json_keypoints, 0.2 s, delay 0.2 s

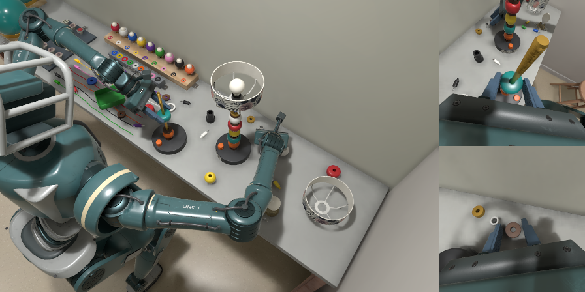R 611 -357 19, 63 32 -71, 46 -89 0, 41. L 375 -68 160, 21 -68 -70, -95 -30 0, 45. Base. Camera -42 -616 1026, 42 32 -85, 60 -80 -1
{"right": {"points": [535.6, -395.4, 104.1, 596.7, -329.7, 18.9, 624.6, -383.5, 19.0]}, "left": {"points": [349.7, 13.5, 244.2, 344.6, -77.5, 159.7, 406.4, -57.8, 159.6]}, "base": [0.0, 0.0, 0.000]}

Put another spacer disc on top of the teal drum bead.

{"right": {"points": [534.8, -396.0, 102.1, 599.5, -337.2, 16.9, 620.2, -377.2, 17.0]}, "left": {"points": [349.7, 13.2, 184.8, 347.6, -76.6, 100.1, 403.0, -59.0, 100.0]}}
